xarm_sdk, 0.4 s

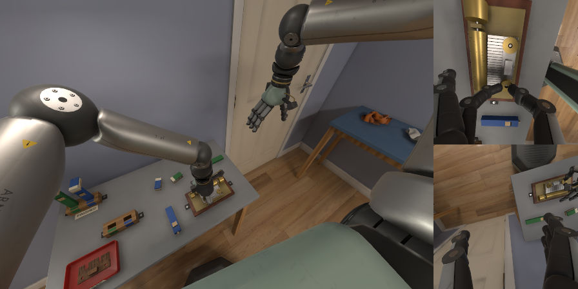R 502 -379 351, 0 0 -100, 0 100 0, 126, tips 0 -75 145, 23 74 147, 0 74 147, -23 74 147. L 419 -78 67, 0 0 -100, -98 -19 0, 8, tips 0 13 142, 23 -89 140, 0 -13 145, -23 -93 137. Base. Camera 131 -30 695, 66 -23 -71, -34 -94 0
right.set_servo_cartesian([501.5, -379.3, 350.8, 179.9, -0.1, 180.0])
right.set_gripper_position(850)
right.move_thumb(0.0, -75.3, 145.1)
right.move_index(23.0, 73.6, 146.7)
right.move_middle(0.0, 73.6, 146.7)
right.move_ring(-23.0, 73.6, 146.7)
left.set_servo_cartesian([419.1, -78.3, 67.1, 180.0, 0.0, -79.2])
left.set_gripper_position(55)
left.move_thumb(0.0, 12.9, 142.4)
left.move_index(23.0, -89.0, 139.7)
left.move_middle(0.0, -12.9, 144.6)
left.move_ring(-23.0, -93.3, 136.5)
base.move(0.0, 0.0, 0.0)

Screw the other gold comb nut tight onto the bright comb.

right.set_servo_cartesian([501.9, -379.2, 350.6, 179.9, -0.1, 180.0])
left.set_servo_cartesian([417.5, -77.6, 65.9, 179.9, 0.1, -30.9])
left.set_gripper_position(208)
left.move_thumb(0.0, 26.9, 146.1)
left.move_index(23.0, -101.5, 129.3)
left.move_middle(0.0, -21.8, 147.3)
left.move_ring(-23.0, -102.6, 128.9)
base.move(0.1, 0.0, 0.0)
